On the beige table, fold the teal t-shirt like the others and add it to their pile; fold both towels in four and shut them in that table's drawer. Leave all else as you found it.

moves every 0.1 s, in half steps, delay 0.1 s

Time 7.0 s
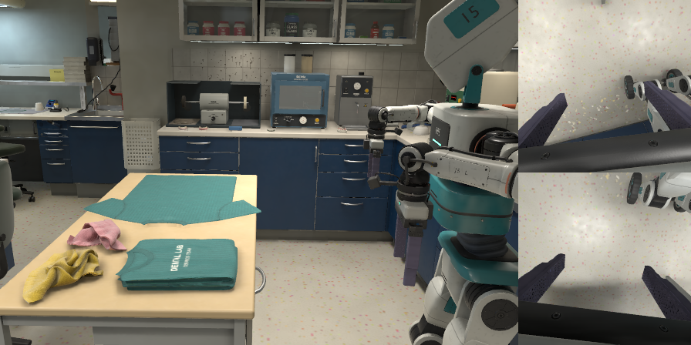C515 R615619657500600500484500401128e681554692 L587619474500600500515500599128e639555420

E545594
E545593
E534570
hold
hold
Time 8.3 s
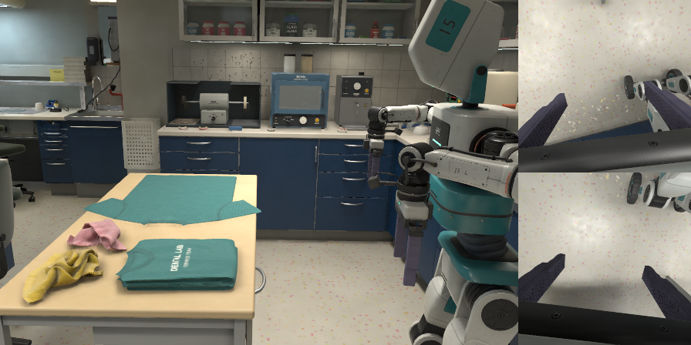C515 R615619657500600500484500401128e681554692 L586619474500600500515500599128e639555420

E500424
E500429
E500453
hold
hold
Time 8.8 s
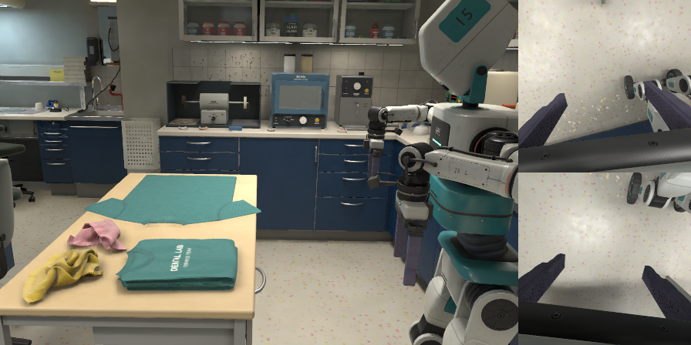C515 R615619657500600500484500401128e681554692 L587619474500600500515500599128e639555420

hold
hold
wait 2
B500500499
B500500495
B500500486
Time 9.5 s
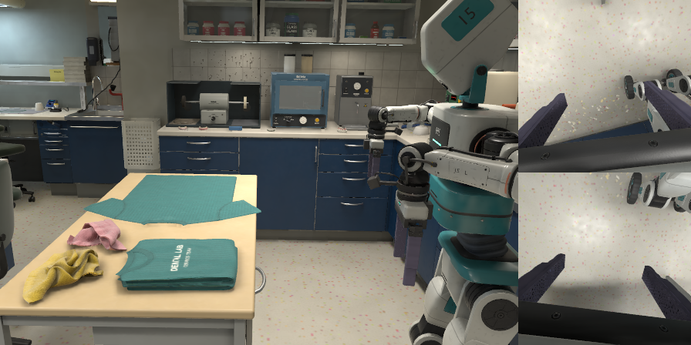C515 R616619657500600500484500401128e681554692 L586619474500600500516500599128e638555420

B500500476
L500500502 B500500467
R502500502 B500500459
B500500451
L498500501 B500500443
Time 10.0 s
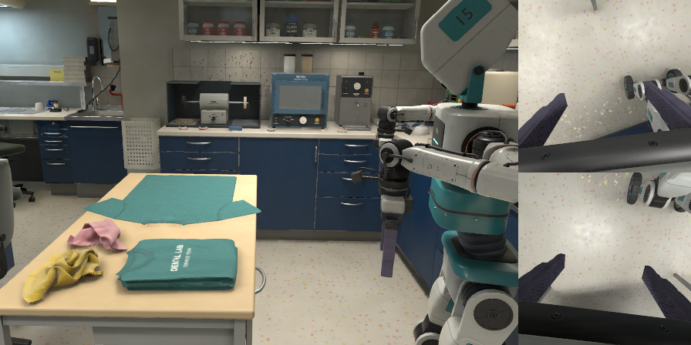C515 R628619663500600500472500404128e695554690 L577619485500600500527500596128e625555424

B500500437
B500500432
B500500428
L501498502 B500500424
B500500421
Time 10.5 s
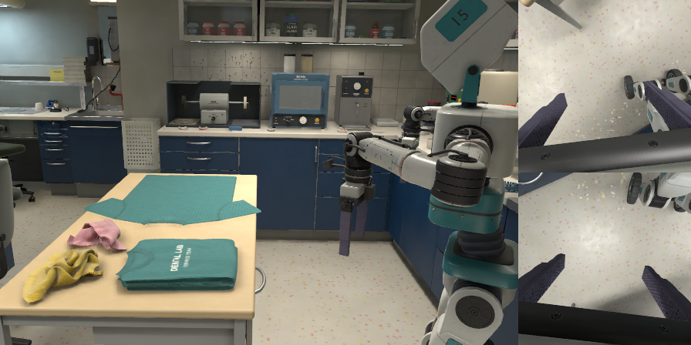C515 R657619670500600500449500414128e728554680 L562619511500600500551500586128e594555439

B500500420
B500500421
R502500499 B500500422
B500500425
B500500428
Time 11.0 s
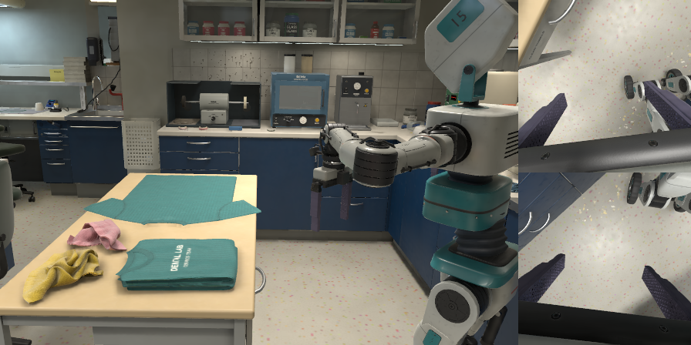C515 R693619668500600500425500434128e763554656 L554619546500600500574500567128e562555468

B500500432
B500500437
B500500444
R499500502 B500500452
L499502497 B500500459
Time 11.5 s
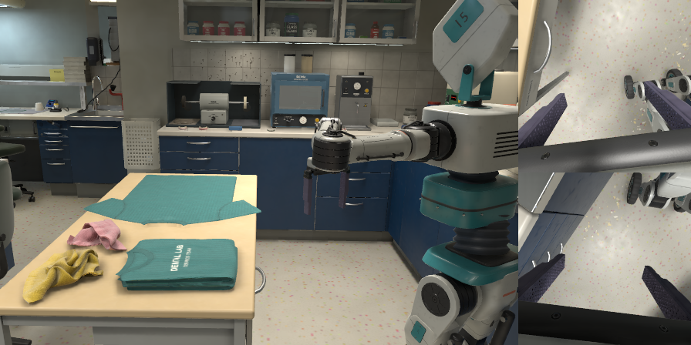C515 R720619659500600500411500454128e786554629 L556619574500600500588500547128e544555497

B500500467
B500500477
B500500487
R497500501 L498500499 B500500495
B503500499
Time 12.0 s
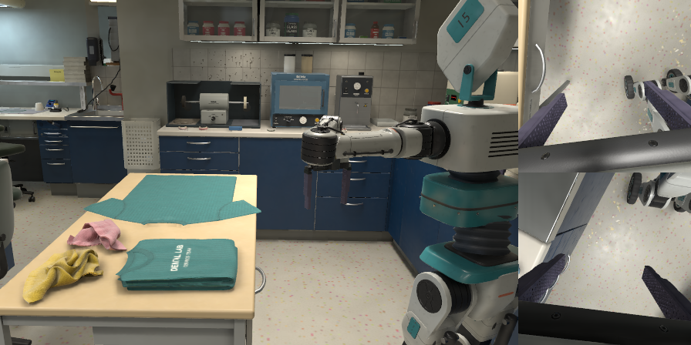C515 R729619654500600500407500462128e794554616 L558619584500600500592500538128e539555512

B509500500
B516500500
L501500503 B522500500
B527500500
B533500500
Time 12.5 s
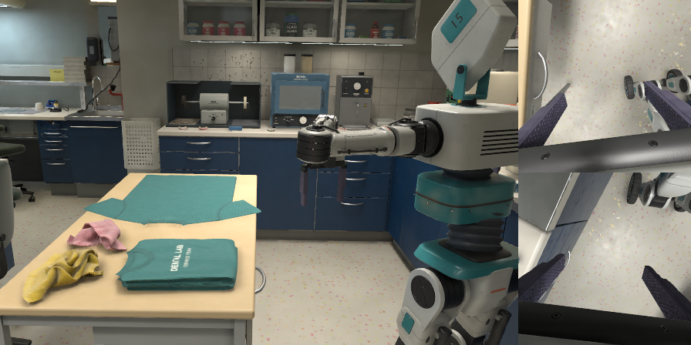C515 R726619662500600500407500462128e791554622 L555619591500600500592500538128e536555517

B538500499
B543500499
B547500500
B552500500
B556500499
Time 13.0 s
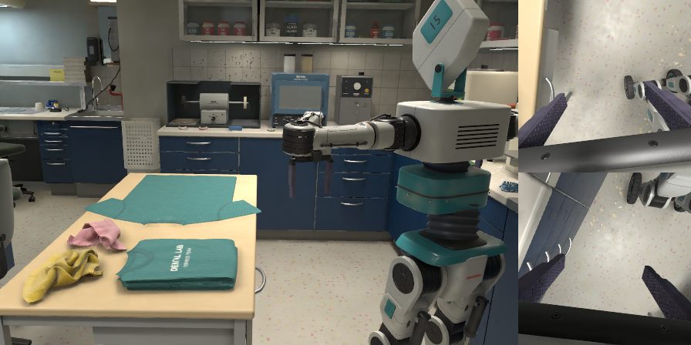C515 R717619683500600500407500462128e783554642 L546619613500600500592500538128e528555538

B560500499
B563500500
B566500500
B568500499
B570500499
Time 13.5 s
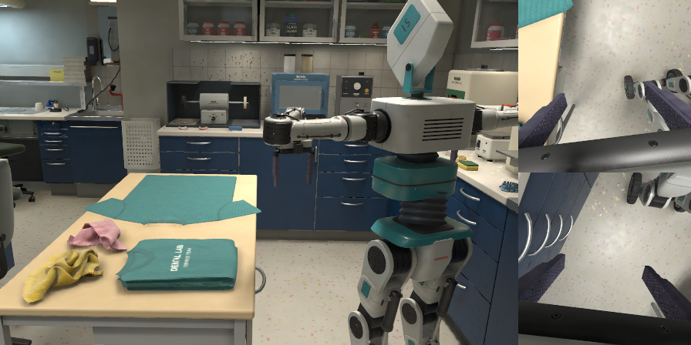C515 R704619715500600500407500463128e770554673 L533619645500600500593500538128e515555569

B571500500
B572500500
B572500499
B572500499
B571500500
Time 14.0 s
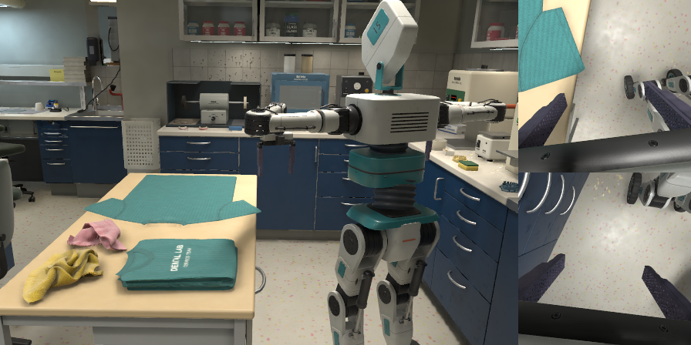C515 R690619752500600500407500463128e756554710 L518619682500600500593500538128e500555606

B570500500
B568500499
B566500499
B564500500
B561500500
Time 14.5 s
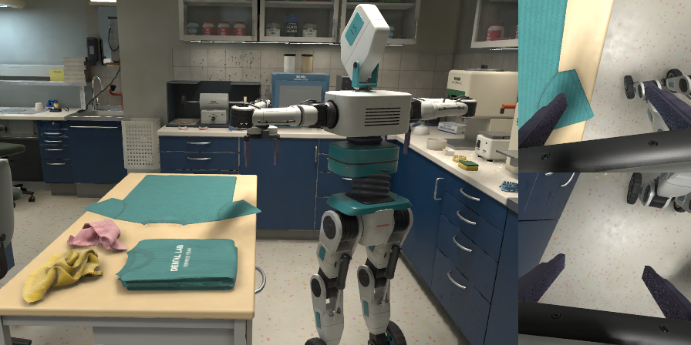C515 R676619787500600500407500463128e741554745 L504619718500600500593500538128e485555642

B557500499
B553500499
B548500500
B544500500
B539500500
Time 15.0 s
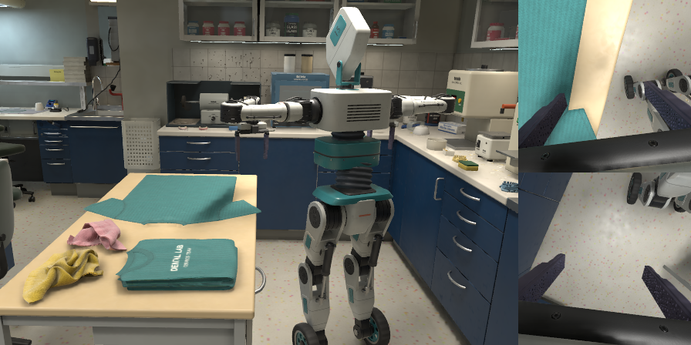C515 R664619817500600500407500463128e728554778 L492619748500600500593500537128e472555675

B534500499
B528500499
B522500500
B516500500
B511500500
